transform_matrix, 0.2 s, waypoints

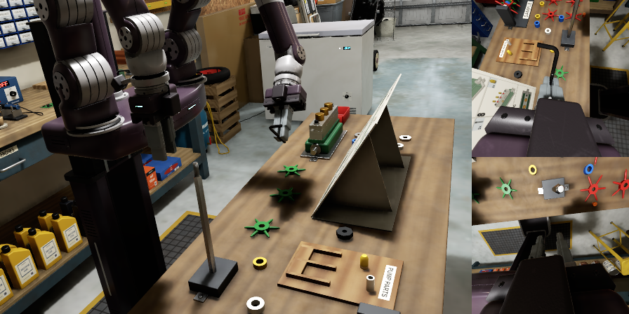R 285 -240 1081, -1 1 -100, 7 -100 -1, 26. L 419 40 1014, 11 -71 -70, -99 0 -15, 6. Base. Camera 780 -833 1385, -45 80 -40, 89 45 -11
right matrix: 0.997 0.072 -0.009 0.285 0.072 -0.997 0.007 -0.240 -0.009 -0.007 -1.000 1.081; gripper: 0.026
left matrix: -0.106 -0.989 0.107 0.419 -0.705 -0.001 -0.709 0.040 0.701 -0.151 -0.697 1.014; gripper: 0.006
base: 0.000 0.000 0.000

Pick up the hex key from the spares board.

right matrix: 0.997 0.072 -0.009 0.284 0.072 -0.997 0.006 -0.240 -0.008 -0.007 -1.000 1.081
left matrix: -0.103 -0.988 0.112 0.419 -0.716 -0.005 -0.698 0.040 0.690 -0.152 -0.707 1.014; gripper: 0.000
base: 0.001 0.125 0.000
